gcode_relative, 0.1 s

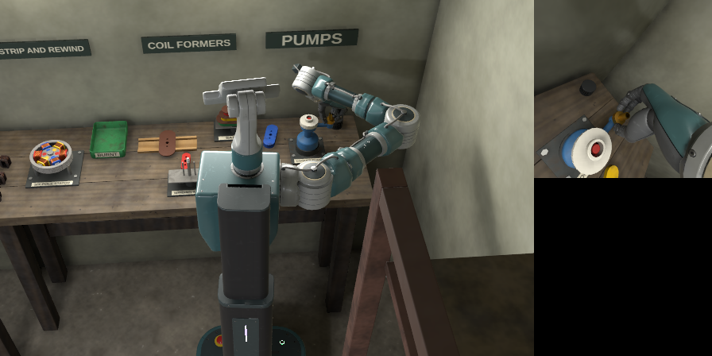R 543 -248 140, -1 0 -100, 44 -90 0, 22, tips 14 28 124, 24 65 125, 6 64 125, -10 43 56, -22 42 51. Base. Camera -1061 -72 1545, 69 1 -73, 3 -100 1

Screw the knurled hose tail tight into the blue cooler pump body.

G91 G1 X0.0 Y0.0 Z0.0 A0.0 B0.0 C11.2 S30.2
M100 (thumb) 0.2 -4.4 0.1
M100 (index) -0.2 4.9 0.1
M100 (middle) 0.0 4.4 0.0
M100 (ring) 1.0 -0.7 1.8
